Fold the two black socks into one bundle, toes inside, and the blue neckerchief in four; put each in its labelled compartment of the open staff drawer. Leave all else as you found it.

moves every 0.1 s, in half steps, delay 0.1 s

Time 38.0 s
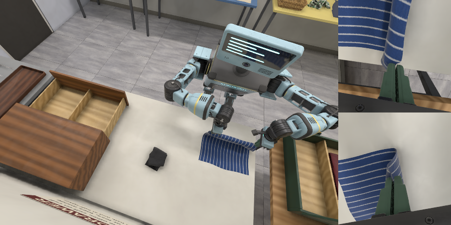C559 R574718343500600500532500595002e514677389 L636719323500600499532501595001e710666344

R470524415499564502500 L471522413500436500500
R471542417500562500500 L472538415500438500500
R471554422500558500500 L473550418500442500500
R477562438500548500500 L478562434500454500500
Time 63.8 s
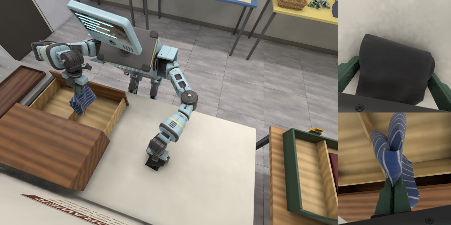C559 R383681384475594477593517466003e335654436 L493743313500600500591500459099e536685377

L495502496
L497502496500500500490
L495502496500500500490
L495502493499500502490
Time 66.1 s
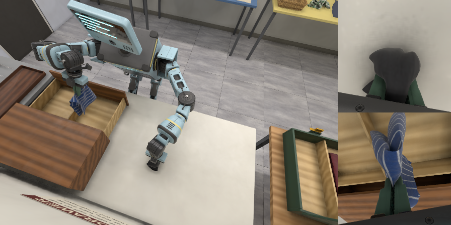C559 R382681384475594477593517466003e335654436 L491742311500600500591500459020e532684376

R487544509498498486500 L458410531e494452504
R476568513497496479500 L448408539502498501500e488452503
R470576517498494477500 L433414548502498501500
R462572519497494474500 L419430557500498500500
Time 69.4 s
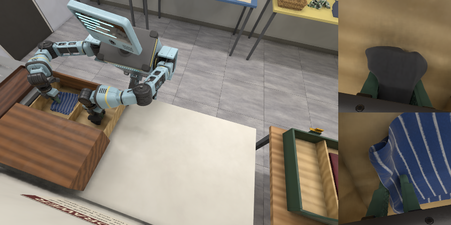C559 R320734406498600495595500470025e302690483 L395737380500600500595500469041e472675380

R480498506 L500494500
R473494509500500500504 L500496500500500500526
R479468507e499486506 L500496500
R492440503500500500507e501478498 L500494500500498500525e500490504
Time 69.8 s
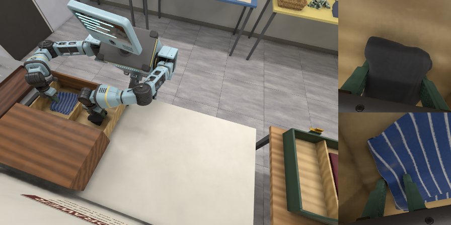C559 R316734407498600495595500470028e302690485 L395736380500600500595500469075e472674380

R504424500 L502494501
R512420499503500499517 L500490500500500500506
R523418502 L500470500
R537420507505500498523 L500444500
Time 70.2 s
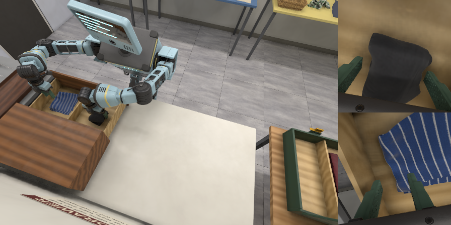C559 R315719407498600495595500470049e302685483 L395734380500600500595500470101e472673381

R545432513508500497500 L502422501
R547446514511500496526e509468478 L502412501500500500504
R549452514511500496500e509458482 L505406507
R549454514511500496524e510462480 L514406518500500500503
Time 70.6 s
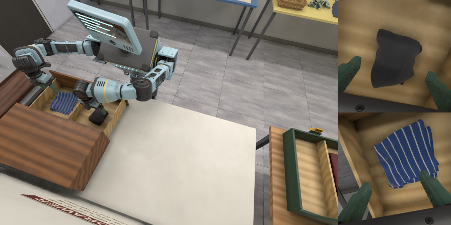C559 R324704410500600501595500470086e304680477 L395719380500600500595500470105e472666382

R547456514509500495500e510462483 L531412533
R541462511508500497500e511462487 L543422545
R525476508e508472493 L544436548
Re503490499 L536454540
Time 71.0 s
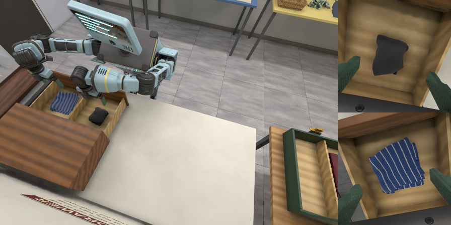C559 R334695413502600507595500469110e306671474 L401700386500600500595500470108e478655384

R500502500501500498500 L520476523
hold
hold
hold
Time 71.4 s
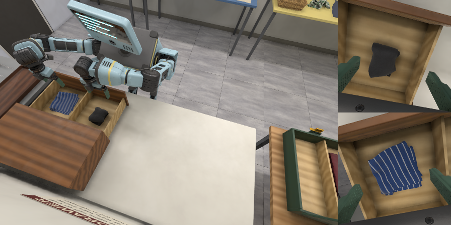C559 R335694413503600508595500469110e306670474 L406693392500600500595500470108e482651385

hold
hold
hold
hold
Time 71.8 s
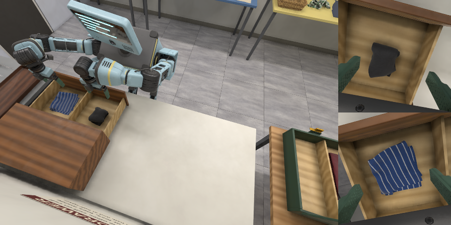C559 R335694413503600508595500470110e306670474 L406693392500600500595500470108e482651385

hold
hold
hold
hold
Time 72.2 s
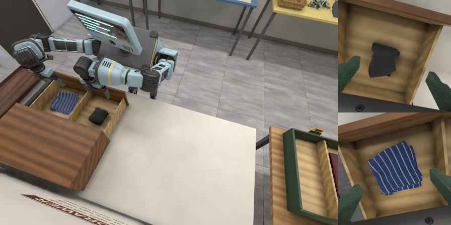C559 R335694413503600508595500470110e306670474 L406693392500600500595500470108e482651385

done
